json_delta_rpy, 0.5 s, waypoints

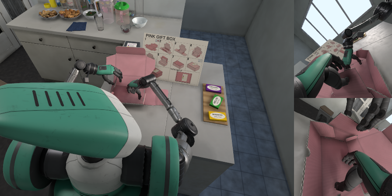R 610 -36 817, 2 0 -100, 61 79 1, 72, tips 13 3 124, 21 89 125, 4 89 125, -12 90 122, -28 91 108. L 597 67 938, 12 -38 -92, -25 88 -40, 34, tips 15 -23 124, 21 -71 126, 4 -72 125, -13 -72 122, -27 -74 110. Base. Camera -133 -155 1672, 64 3 -76, 7 -100 2

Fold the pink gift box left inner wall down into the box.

{"right": {"position": {"x": -0.4, "y": -0.9, "z": -10.4}, "rotation": {"roll": 0.4, "pitch": 0.1, "yaw": 0.0}, "grip": 0.72, "thumb": {"thumb_x": 1.4, "thumb_y": 3.1, "thumb_z": 1.0}, "index": {"index_x": 0.0, "index_y": 0.2, "index_z": 0.0}, "middle": {"middle_x": 0.1, "middle_y": -0.2, "middle_z": 0.3}, "ring": {"ring_x": 0.0, "ring_y": 0.2, "ring_z": 0.0}, "little": {"little_x": 0.1, "little_y": 0.1, "little_z": 0.0}}, "left": {"position": {"x": 1.2, "y": 4.0, "z": -2.0}, "rotation": {"roll": -0.1, "pitch": -0.1, "yaw": 0.6}, "grip": 0.59, "thumb": {"thumb_x": 1.3, "thumb_y": 13.5, "thumb_z": -0.4}, "index": {"index_x": 0.0, "index_y": -10.6, "index_z": 0.0}, "middle": {"middle_x": 0.0, "middle_y": -8.7, "middle_z": 0.0}, "ring": {"ring_x": 0.0, "ring_y": -10.6, "ring_z": 0.0}, "little": {"little_x": 0.0, "little_y": -10.6, "little_z": 0.0}}, "base": {"forward": 0.0, "left": 0.1, "turn_left": 0.0}}
